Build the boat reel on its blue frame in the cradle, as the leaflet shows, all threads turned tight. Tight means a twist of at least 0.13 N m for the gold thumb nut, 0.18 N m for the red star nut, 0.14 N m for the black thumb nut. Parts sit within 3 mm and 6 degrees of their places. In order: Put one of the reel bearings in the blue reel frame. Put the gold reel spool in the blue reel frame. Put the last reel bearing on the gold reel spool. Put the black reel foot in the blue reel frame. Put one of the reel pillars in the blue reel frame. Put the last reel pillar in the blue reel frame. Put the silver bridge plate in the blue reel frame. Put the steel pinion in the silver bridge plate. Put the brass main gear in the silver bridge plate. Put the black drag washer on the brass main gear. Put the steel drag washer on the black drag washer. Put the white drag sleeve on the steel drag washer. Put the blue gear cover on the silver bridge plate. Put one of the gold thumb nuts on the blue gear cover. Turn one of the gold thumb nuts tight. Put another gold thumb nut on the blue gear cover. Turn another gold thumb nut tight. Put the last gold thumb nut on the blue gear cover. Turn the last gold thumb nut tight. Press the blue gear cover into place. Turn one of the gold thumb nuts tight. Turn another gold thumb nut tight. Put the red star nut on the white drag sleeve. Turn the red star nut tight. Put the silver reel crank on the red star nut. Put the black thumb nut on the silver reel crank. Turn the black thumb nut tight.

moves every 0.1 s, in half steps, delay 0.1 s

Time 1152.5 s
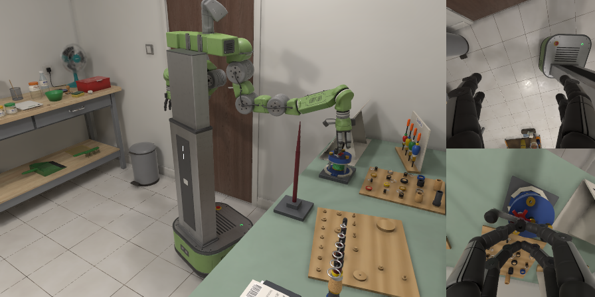C524 R637660607514599498519500598014t518485646i518515646m482506646r482495646e564618645 L407671797500600500561500421126t518574647i518426647m482426647r482574647e460630746

hold
R498502502
hold
R500502500
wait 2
Rt500506497i500491497m500490495r500510495
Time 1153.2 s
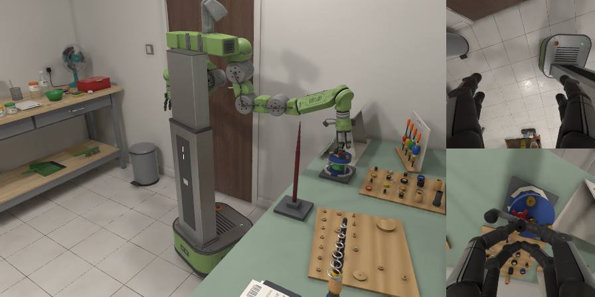C524 R637660607514599497519500598014t518485646i518515646m482506646r482495646e564618645 L407671797500600500561500421126t518574647i518426647m482426647r482574647e460630746

Rt500502499i500497499m500497498r500503498
Rt500499500i500501500m500501500r500499500
Rt500499500i500501500m500501500r500499500
R498502502t500498500i500502500m500502500r500498500
Rt500497500i500502500m500502500r500498500
Rt500495500i500504500m500504500r500496500
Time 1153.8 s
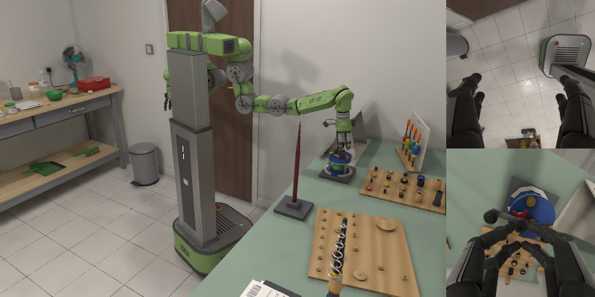C524 R637661607514599498519500598019t518483646i518518646m482508646r482493646e564618645 L407671797500600500561500421126t518574647i518426647m482426647r482574647e460630746

Rt500497500i500503500m500505500r500495500
Rt500499500i500501500m500509500r500490500
Rt500502500i500499500r500491500
Ri500498500
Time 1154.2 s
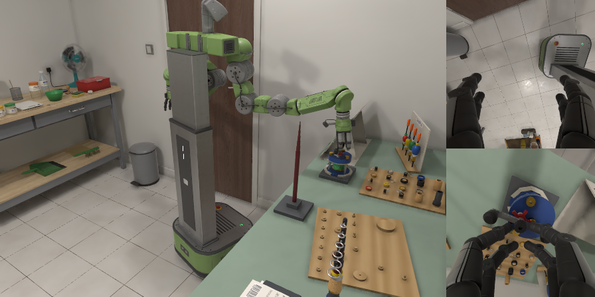C524 R637661607514599498519500598025t518480646i518521646m482515646r482486646e564619645 L407671797500600500561500421126t518574647i518426647m482426647r482574647e460630746

hold
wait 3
R498496500
hold
hold
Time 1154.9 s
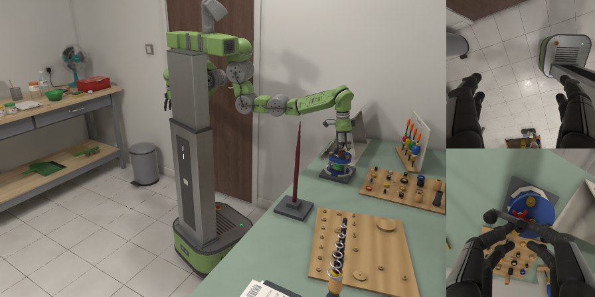C524 R637661607514599498519500598021t518481646i518519646m482518646r482481646e564618645 L407671797500600500561500421126t518574647i518426647m482426647r482574647e460630746

hold
R496482501
R496468501500502502500
R498468500501508508500
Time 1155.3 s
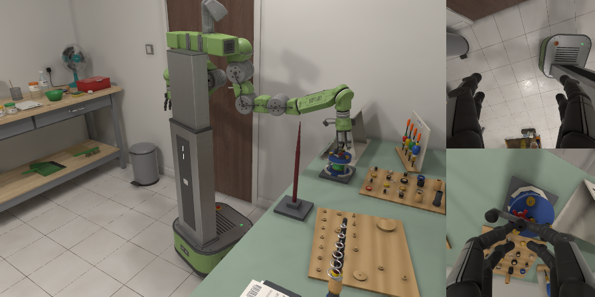C524 R637659607514599498520500598021t518481646i518519646m482518646r482481646e564618645 L407671797500600500561500421126t518574647i518426647m482426647r482574647e460630746

R500484500504514515500
R500510498506516517500
R498532498506516517500
R498530498503512510500
